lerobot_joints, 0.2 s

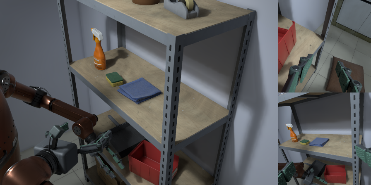R joints 48 46 -8 107 -76 63 -31, 537 -43 1265, 25 94 -22, 97 -23 9, 138. L joints -2 47 -14 106 -128 36 -12, 534 265 743, 68 -35 -64, -46 -89 -1, 60. Torso joints 392. Camera 785 -682 1842, -12 82 -55, 99 14 0
{"right_j1.pos": 48.2, "right_j2.pos": 45.5, "right_j3.pos": -8.4, "right_j4.pos": 107.3, "right_j5.pos": -76.3, "right_j6.pos": 63.2, "right_j7.pos": -30.8, "right_grip.pos": 100, "left_j1.pos": -1.8, "left_j2.pos": 47.2, "left_j3.pos": -14.2, "left_j4.pos": 105.6, "left_j5.pos": -128.1, "left_j6.pos": 35.9, "left_j7.pos": -11.5, "left_grip.pos": 43, "t1.pos": 392.0}

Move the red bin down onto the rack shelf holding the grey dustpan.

{"right_j1.pos": 48.2, "right_j2.pos": 45.5, "right_j3.pos": -8.4, "right_j4.pos": 107.3, "right_j5.pos": -76.3, "right_j6.pos": 63.1, "right_j7.pos": -30.7, "right_grip.pos": 100, "left_j1.pos": -2.1, "left_j2.pos": 46.9, "left_j3.pos": -14.2, "left_j4.pos": 106.1, "left_j5.pos": -128.5, "left_j6.pos": 36.2, "left_j7.pos": -11.2, "left_grip.pos": 43, "t1.pos": 392.1}
